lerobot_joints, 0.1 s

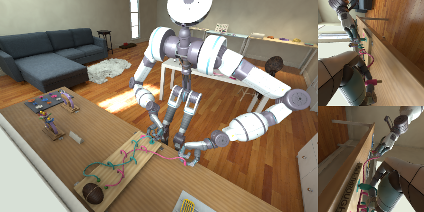R joints 18 35 -52 127 -22 -28 -24, 483 43 61, 90 6 -42, 1 99 15, 0, tips 24 43 133, 28 68 134, 9 54 90. L joints 2 75 -25 124 16 -3 -32, 509 301 57, 82 0 -57, -1 100 -1, 3, tips 24 -39 134, 27 -71 136, 9 -55 82. Torso joints 500. Base. Camera 1014 422 813, -69 -43 -59, -57 82 5
{"right_j1.pos": 18.3, "right_j2.pos": 35.3, "right_j3.pos": -51.8, "right_j4.pos": 127.0, "right_j5.pos": -21.9, "right_j6.pos": -27.6, "right_j7.pos": -24.4, "right_grip.pos": 0, "right_thumb_x.pos": 23.5, "right_thumb_y.pos": 43.3, "right_thumb_z.pos": 133.2, "right_index_x.pos": 27.5, "right_index_y.pos": 68.0, "right_index_z.pos": 134.4, "right_middle_x.pos": 8.7, "right_middle_y.pos": 54.0, "right_middle_z.pos": 90.0, "left_j1.pos": 1.7, "left_j2.pos": 74.8, "left_j3.pos": -24.7, "left_j4.pos": 124.0, "left_j5.pos": 16.3, "left_j6.pos": -2.6, "left_j7.pos": -32.4, "left_grip.pos": 3, "left_thumb_x.pos": 23.8, "left_thumb_y.pos": -39.5, "left_thumb_z.pos": 133.6, "left_index_x.pos": 27.5, "left_index_y.pos": -71.2, "left_index_z.pos": 135.8, "left_middle_x.pos": 8.8, "left_middle_y.pos": -54.7, "left_middle_z.pos": 81.7, "t1.pos": 500.3, "forward.pos": 0.0, "left.pos": 0.0, "turn_left.pos": 0.0}

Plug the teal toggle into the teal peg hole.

{"right_j1.pos": 18.0, "right_j2.pos": 35.2, "right_j3.pos": -51.6, "right_j4.pos": 126.5, "right_j5.pos": -22.2, "right_j6.pos": -27.0, "right_j7.pos": -24.2, "right_grip.pos": 0, "right_thumb_x.pos": 27.6, "right_thumb_y.pos": 67.3, "right_thumb_z.pos": 119.2, "right_index_x.pos": 32.4, "right_index_y.pos": 47.6, "right_index_z.pos": 120.7, "right_middle_x.pos": 8.7, "right_middle_y.pos": 54.0, "right_middle_z.pos": 86.1, "left_j1.pos": 1.7, "left_j2.pos": 74.8, "left_j3.pos": -24.8, "left_j4.pos": 124.0, "left_j5.pos": 16.3, "left_j6.pos": -2.6, "left_j7.pos": -32.4, "left_grip.pos": 0, "left_thumb_x.pos": 25.0, "left_thumb_y.pos": -43.7, "left_thumb_z.pos": 131.6, "left_index_x.pos": 28.2, "left_index_y.pos": -66.6, "left_index_z.pos": 133.8, "left_middle_x.pos": 8.7, "left_middle_y.pos": -54.6, "left_middle_z.pos": 81.8, "t1.pos": 500.2, "forward.pos": -0.1, "left.pos": 0.0, "turn_left.pos": 0.0}
